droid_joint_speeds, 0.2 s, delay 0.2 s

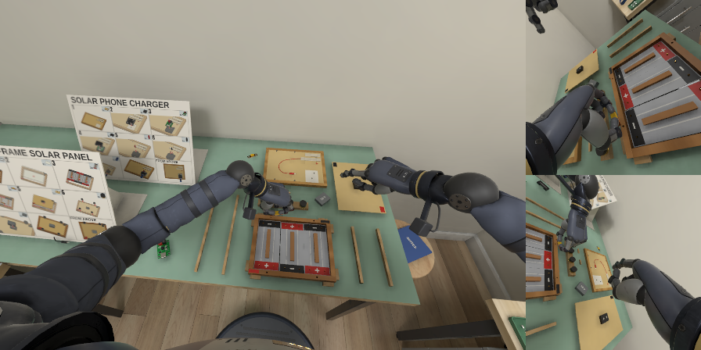R joints 19 66 -31 121 67 -38 -17, 493 -229 190, 33 8 -94, 57 78 27, 0, tips 32 78 94, 29 109 121, 5 40 64, -10 37 59, -22 38 54. L joints 34 21 -54 90 59 -64 -34, 473 -2 38, 0 1 -100, -18 98 1, 3, tips 18 -33 107, 18 -58 108, 7 -45 63, -10 -43 56, -22 -42 51. Torso joints 792. Base. Camera 125 8 677, 62 6 -79, 10 -99 0

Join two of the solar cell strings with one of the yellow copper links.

[0.00, 0.00, 0.00, 0.00, 0.00, 0.00, 0.00, 1.00, 0.000, 0.000, 0.000, 0.000, 0.000, 0.000, 0.000, 0.000, 0.000, 0.000, 0.000, 0.000, 0.000, 0.000, 0.000, -0.01, -0.07, -0.07, -0.12, 0.10, 0.01, -0.28, 1.00, 0.000, 0.000, 0.000, 0.000, 0.000, 0.000, 0.000, 0.000, 0.000, 0.000, 0.000, 0.000, 0.000, 0.000, 0.000, 0.000, 0.000, 0.000, 0.00]
